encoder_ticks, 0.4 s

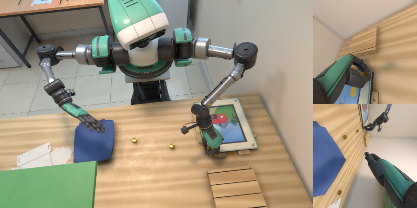R joints 110 103 -80 133 -75 41 110, 498 -293 190, 76 -12 -64, 17 99 1, 30, tips 55 104 74, 27 144 97, 5 153 102, -18 145 97, -40 123 85. L joints 130 60 -122 117 57 -76 96, 561 272 35, 0 1 -100, -84 -54 -1, 8, tips 22 -37 123, 23 -58 123, 6 -63 125, -10 -41 57, -21 -41 51. Torso joints 135. Base. Camera 887 56 922, -57 -1 -82, 7 100 -6
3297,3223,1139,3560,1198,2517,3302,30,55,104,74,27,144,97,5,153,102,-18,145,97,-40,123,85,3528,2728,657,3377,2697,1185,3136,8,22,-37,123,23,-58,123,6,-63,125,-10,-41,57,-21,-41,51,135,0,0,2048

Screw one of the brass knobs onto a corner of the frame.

3297,3224,1139,3563,1196,2517,3304,30,55,104,74,27,144,97,5,153,102,-17,144,98,-40,123,85,3531,2750,653,3389,2690,1201,3110,0,12,-65,109,22,-48,119,5,-46,117,-10,-43,56,-21,-42,50,135,0,0,2048
